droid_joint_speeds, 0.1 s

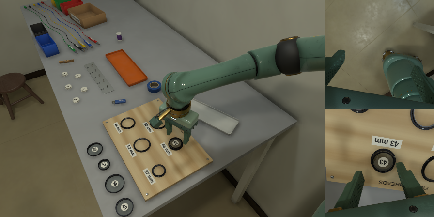R joints 45 42 -60 84 86 -97 169, 459 -290 67, -1 -1 -100, 97 -24 0, 55. L joints 62 56 -54 91 115 -122 70, 483 377 256, 0 0 -100, 0 -100 0, 110. Torso joints 417. Camera 319 141 658, 28 -64 -72, -92 -39 -2

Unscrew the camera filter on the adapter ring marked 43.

[-0.02, -0.03, 0.00, -0.05, -0.08, 0.06, 0.10, 0.50, 0.00, 0.00, 0.00, 0.00, 0.00, 0.00, 0.00, 0.00, 0.000]
